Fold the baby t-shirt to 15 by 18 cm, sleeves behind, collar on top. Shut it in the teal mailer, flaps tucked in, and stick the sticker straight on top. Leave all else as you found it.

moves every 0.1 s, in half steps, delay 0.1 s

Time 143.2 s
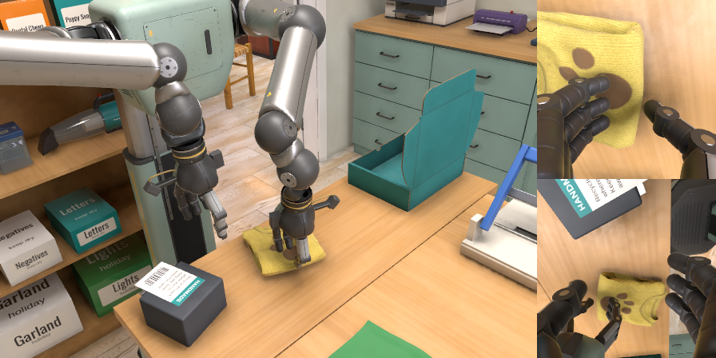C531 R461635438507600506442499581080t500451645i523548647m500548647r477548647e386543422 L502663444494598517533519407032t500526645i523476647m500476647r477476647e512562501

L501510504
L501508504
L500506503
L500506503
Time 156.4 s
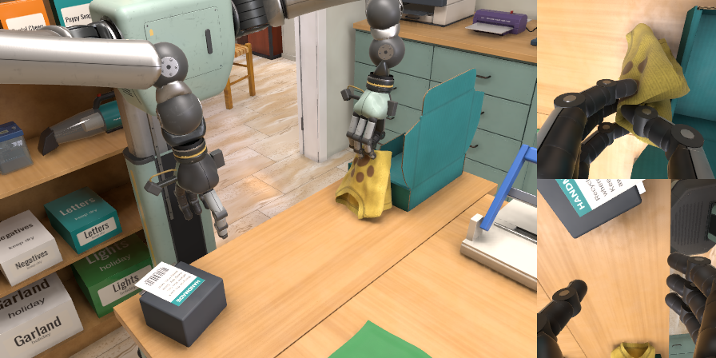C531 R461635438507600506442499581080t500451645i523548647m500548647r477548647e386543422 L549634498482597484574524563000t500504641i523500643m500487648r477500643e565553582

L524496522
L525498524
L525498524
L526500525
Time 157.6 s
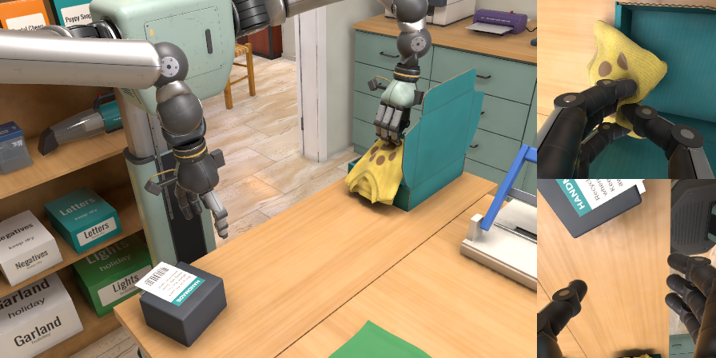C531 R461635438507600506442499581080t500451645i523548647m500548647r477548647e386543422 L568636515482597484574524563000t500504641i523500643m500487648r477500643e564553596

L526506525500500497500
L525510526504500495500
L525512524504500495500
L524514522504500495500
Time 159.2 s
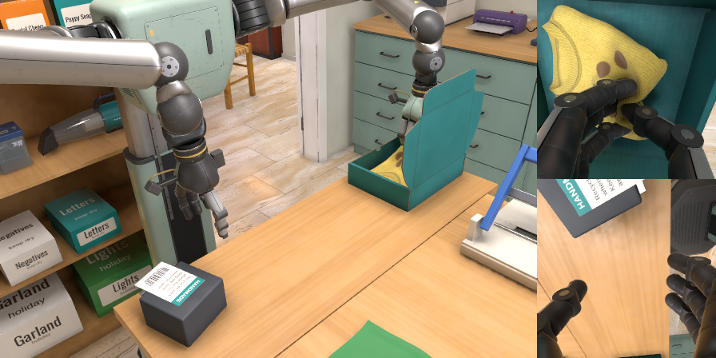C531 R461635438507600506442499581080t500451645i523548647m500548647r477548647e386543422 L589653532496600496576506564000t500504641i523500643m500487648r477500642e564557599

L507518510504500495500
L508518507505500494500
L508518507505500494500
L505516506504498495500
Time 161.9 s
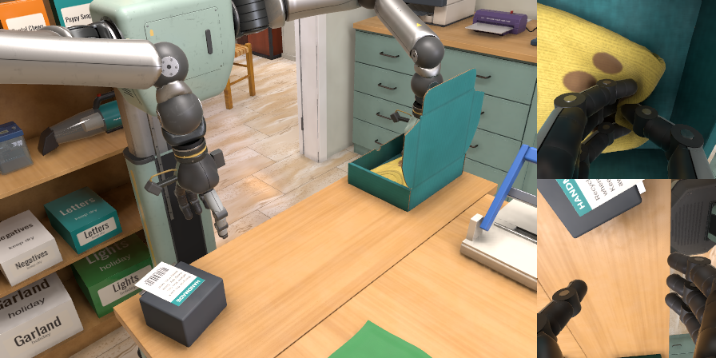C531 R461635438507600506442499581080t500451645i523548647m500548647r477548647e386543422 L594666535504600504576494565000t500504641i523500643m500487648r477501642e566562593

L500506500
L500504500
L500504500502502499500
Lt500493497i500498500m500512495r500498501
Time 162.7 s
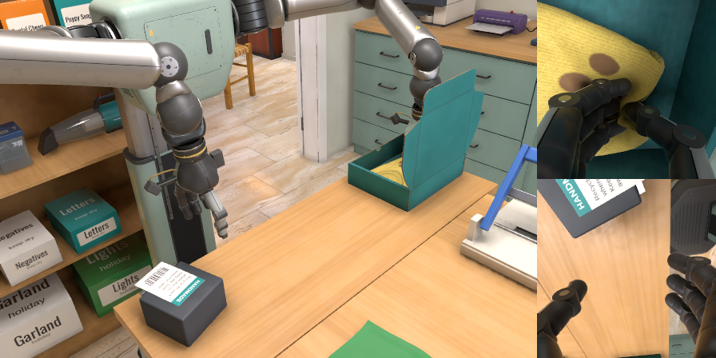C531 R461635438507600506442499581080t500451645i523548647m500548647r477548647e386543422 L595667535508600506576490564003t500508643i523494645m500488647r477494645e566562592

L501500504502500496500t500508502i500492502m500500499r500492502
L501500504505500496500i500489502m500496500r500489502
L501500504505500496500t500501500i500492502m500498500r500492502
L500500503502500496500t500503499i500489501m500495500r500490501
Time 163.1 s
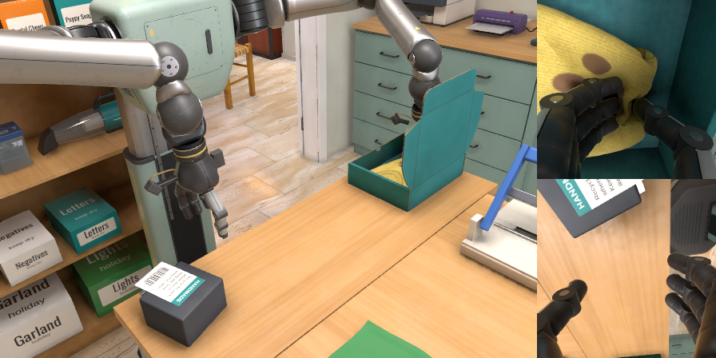C531 R461634438507600506442499581080t500451645i523548647m500548647r477548647e386543422 L595667535510599509576487564013t500517646i523486646m500486646r477485647e566562591

L498500501502500496500t500501500i500492501m500497500r500493501
L498500501503500498500t500504500i500489501m500494500r500490501
L496500501503500498500t500502500i500492501m500496500r500492501
L496498501t500504500i500491501m500494500r500491501
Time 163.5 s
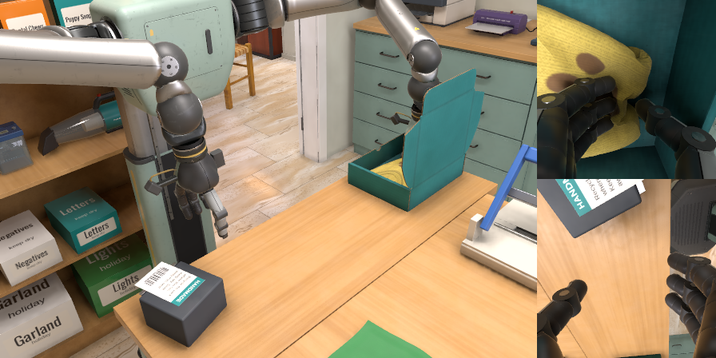C531 R461634438507600506442499581080t500451645i523548647m500548647r477548647e386543422 L596667536512599510575484564020t500519645i523479647m500481646r477480647e566562590

L494492499502500499500i500493501m500497500
L493486498t500503500i500493501m500496500r500493500
L493480498t500503500i500495500m500497500
L493476498m500499500
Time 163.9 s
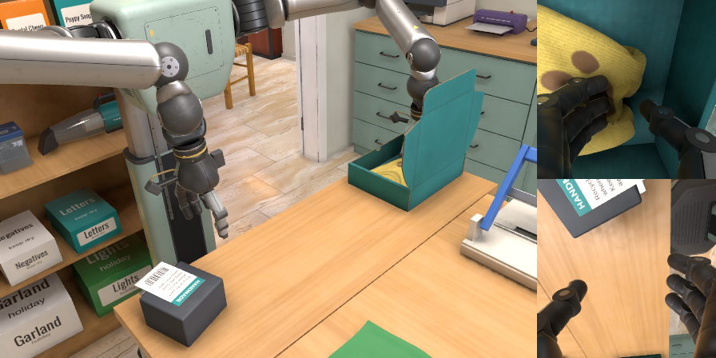C531 R461635438507600506442499581080t500451645i523548647m500548647r477548647e386543422 L595665535513598511575483563028t500522645i523473647m500476646r477473647e566561590

L493476498t500502500i500502500m500501500r500502500
L493478498i500505500r500505500
L493478498498500501500t500502500r500504500
L494478499
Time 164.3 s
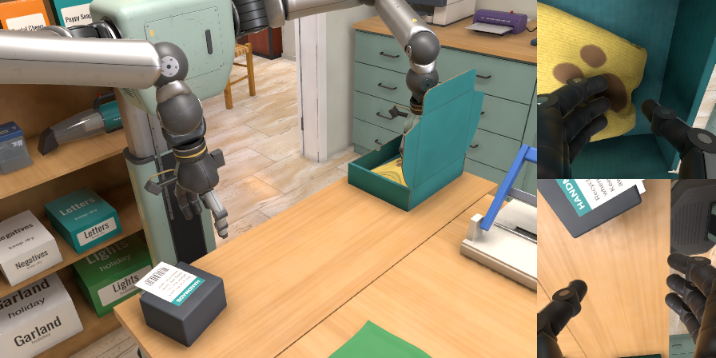C531 R461635438507600506442499581080t500451645i523548647m500548647r477548647e386543422 L594660534513599511575483563030t500524645i523474647m500476646r477475647e566559590

L494478499498500501500i500501500m500499501
L494480499498500501500
L493478500498500501500t500501500i500499500m500499500
L493478500498500501500r500499500
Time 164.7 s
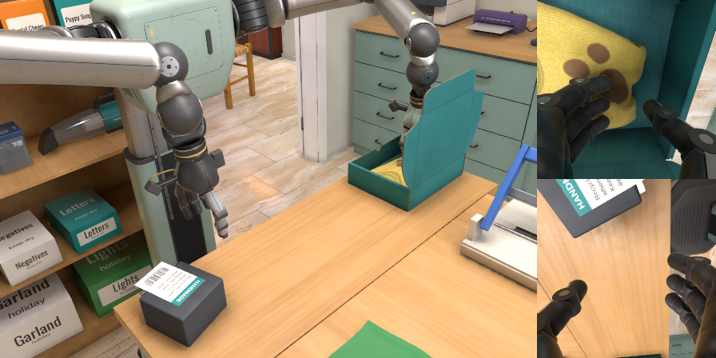C531 R461635438507600506442499581080t500451645i523548647m500548647r477548647e386543422 L593656534512599510576485564032t500525645i523476647m500475647r477476647e566558592

L493478500
hold
hold
L497498500
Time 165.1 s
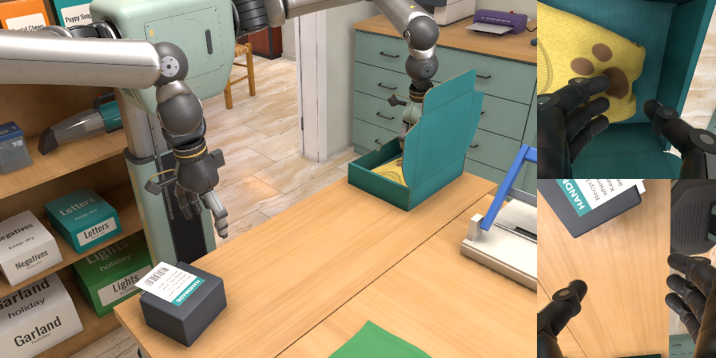C531 R461635438507600506442499581080t500451645i523548647m500548647r477548647e386543422 L593653534512599509576485564033t500526645i523475647m500475647r477475647e565557594

hold
hold
hold
L498498501500510503500t500501500m500499500
L498498501499522506500
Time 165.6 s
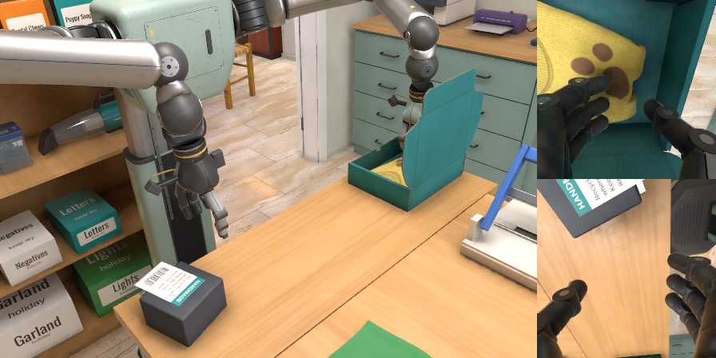C531 R461635438507600506442499581080t500451645i523548647m500548647r477548647e386543422 L593653534511599509576485564033t500526645i523475647m500475647r477475647e565557593

L498498501498526504500t500502500i500499500m500499500r500499500
L498498501498526504500t500501500
L498498501498524504500t500501500i500499500m500499500
L498496501498524504500
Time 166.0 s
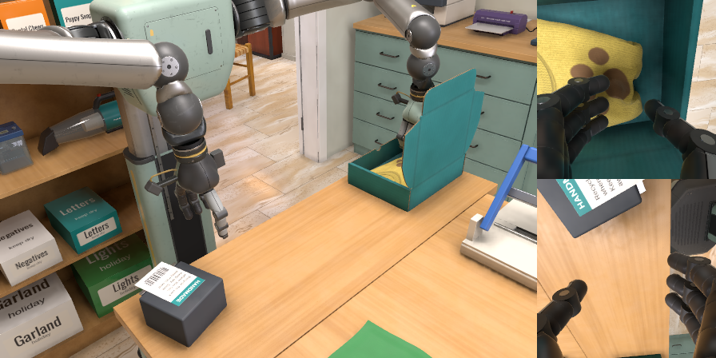C531 R461635438507600506442499581080t500451645i523548647m500548647r477548647e386543422 L593653534509599506586489549035t500527645i523475647m500474647r477474647e565557595

L498496501499526506500t500501500i500499500m500499500r500499500e500494500
L498498501499526506500
L498500501498524504500t500501500i500498500m500499500r500499500
L498500501498524504500i500499500
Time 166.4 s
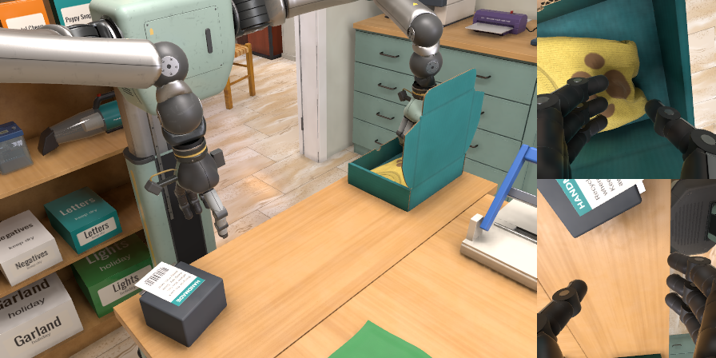C531 R461634438507600506442499581080t500451645i523548647m500548647r477548647e386542422 L593653534506600504595493532037t500528645i523474647m500474647r477473647e565556596

L498496501498526504500t500502500i500499500m500499500r500499500
L498496501498526504500t500501500
L498498501499524506500t500502500i500499500m500499500r500499500
L498498501499524506500t500501500
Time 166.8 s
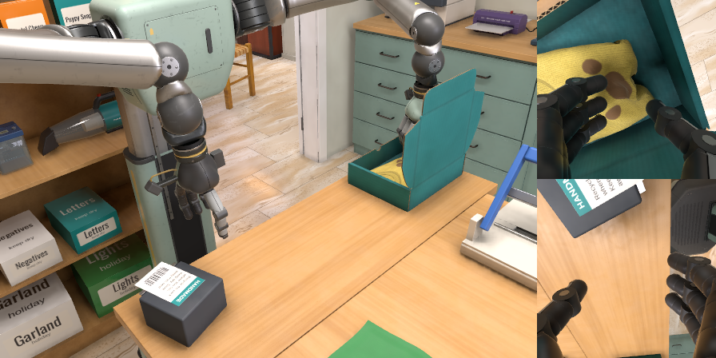C531 R461635438507600506442499581080t500451645i523548647m500548647r477548647e386542422 L593653534504600501599496513039t500529645i523473647m500473647r477473647e565557597

L497498500498526504500i500499500m500499500r500499500
L497498500498526504500
L498498501500524503500t500501500i500499500m500498500r500498500e500492490
L498498501501524502500m500499500r500499500
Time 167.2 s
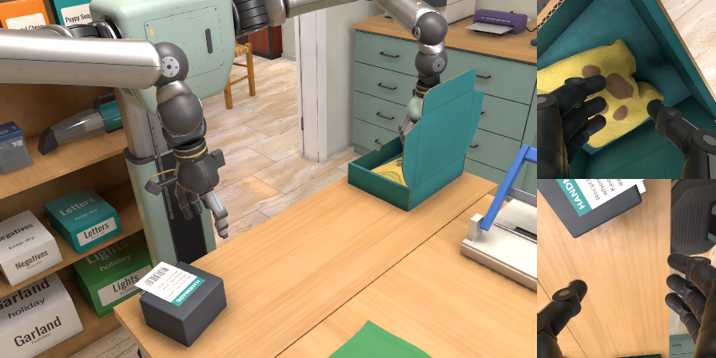C531 R461635438507600506442499581080t500451645i523548647m500548647r477548647e386542422 L593653534500600500600500494040t500530645i523472647m500472647r477472647e565557597

L497500500500526500500t500502500i500498500m500499500r500499500
L497502500500526500500t500501500i500499500
L498502501501526502500t500502500i500499500m500499500r500499500
L498502501501524502500t500501500
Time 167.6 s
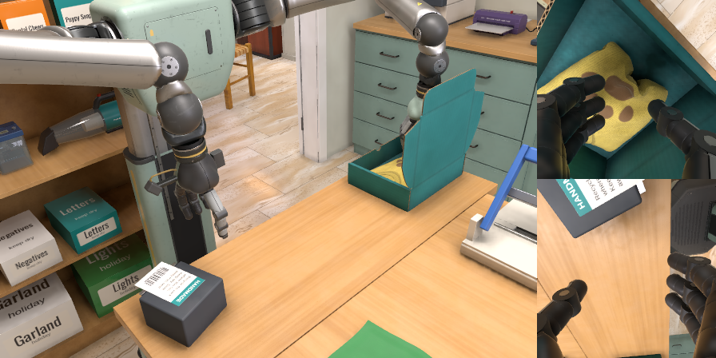C531 R461635438507600506442499581080t500451645i523548647m500548647r477548647e386543422 L593653534499600501597501474042t500531645i523470647m500471647r477471647e565556596

L498504501500524500500i500499500m500498500r500498500
L497506500500526500500m500499500r500499500
L497506500501526502500t500501500i500498500m500499500r500499500
L497506500501526502500i500499500
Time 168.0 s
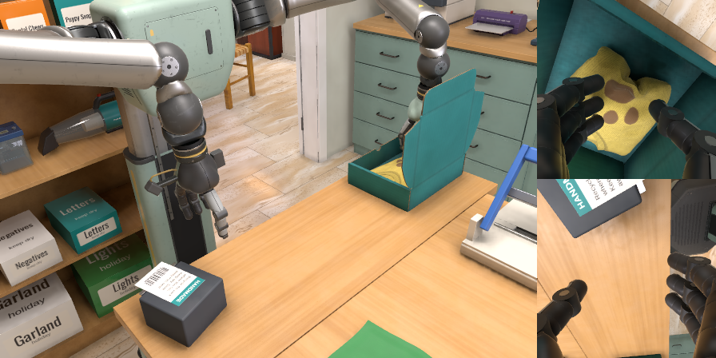C531 R461635438507600506442499581080t500451645i523548647m500548647r477548647e386543422 L593655534498600501590502456044t500532645i523470647m500469647r477469647e565556595

L497506500500526500500t500502500i500498500m500499500r500499500
L498506501498524501500t500501500i500500499
L500508500498524501500t500502500i500499500m500498500r500498500
L500508500500526500500t500501500i500499500m500499500r500499500
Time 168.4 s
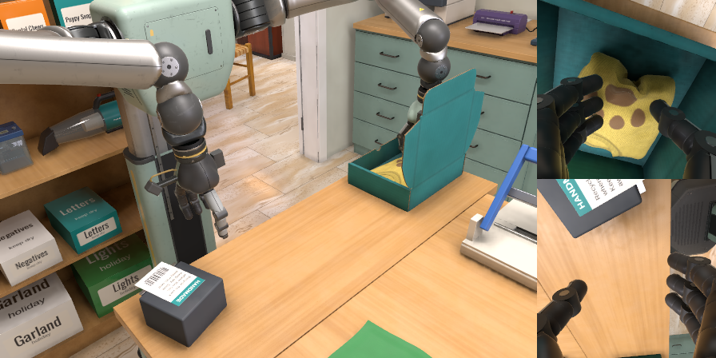C531 R461635438507600506442499581080t500451645i523548647m500548647r477548647e386543422 L593657534498600502579503439046t500533645i523469647m500469647r477469647e565556594

L497508500501526502500t500502500i500498500m500498500r500498500
L497508500501524502500m500499500
L497504500500514500500
hold
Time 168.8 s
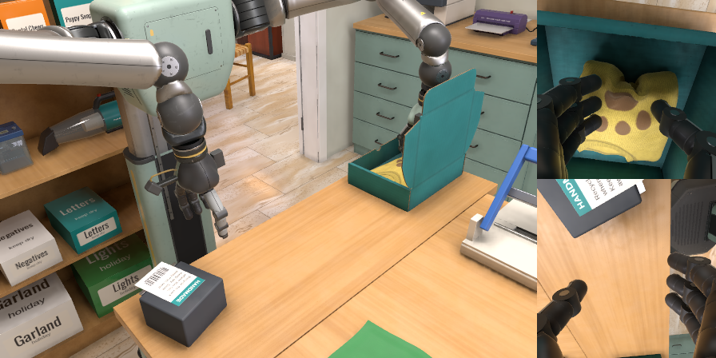C531 R461635438507600506442499581080t500451645i523548647m500548647r477548647e386543422 L594659533497600503566504425049t500534645i523467647m500467647r477467647e565556592

hold
L498498501
L498502501
L498506501
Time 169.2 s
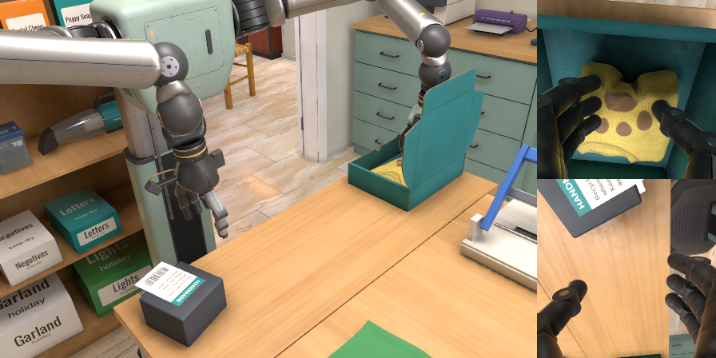C531 R461635438507600506442499581080t500451645i523548647m500548647r477548647e386543422 L594659533497600503565504424049t500535645i523467647m500467647r477467647e565556592

L497506500
L497506500m500499500
L497506502
L497506502
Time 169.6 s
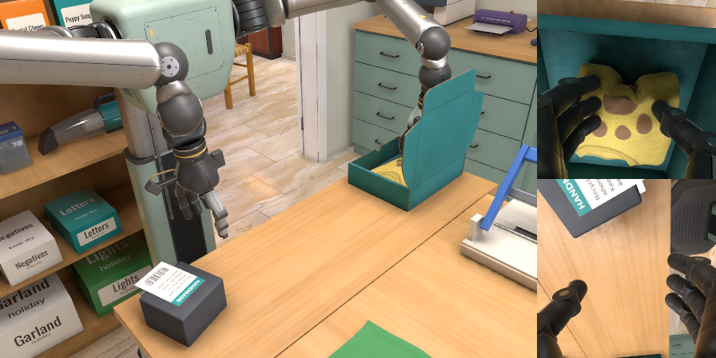C531 R461635438507600506442499581080t500451645i523548647m500548647r477548647e386543422 L594661533497600503565504424050t500535645i523467647m500467647r477467647e565557591

L497508502
L497508500
L497506500
L497506500i500499500
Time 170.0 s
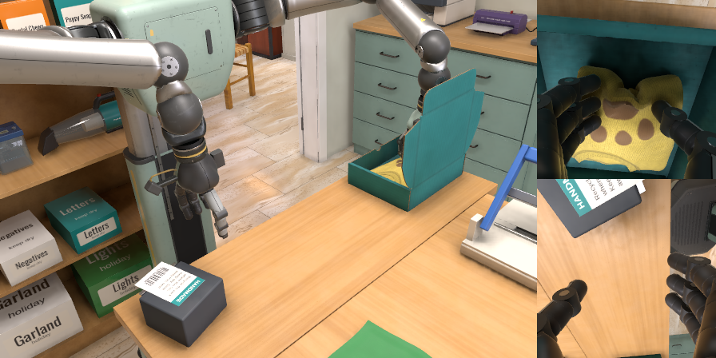C531 R461635438507600506442499581080t500451645i523548647m500548647r477548647e386543422 L594663533497600503565504424050t500535645i523467647m500467647r477467647e566558591

L498506501
L498506501
L497506502
L496508501t500501500m500499500r500499500
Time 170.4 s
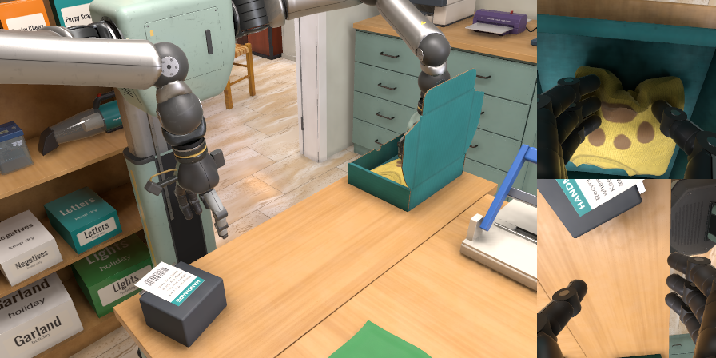C531 R461635438507600506442499581080t500451645i523548647m500548647r477548647e386543422 L594665533497600503565504424050t500535645i523466647m500467647r477467647e566559590

L497508500499500498500e502514499
L498506501e502518499
L498506501e502514499
L498508501t500502500e501510492
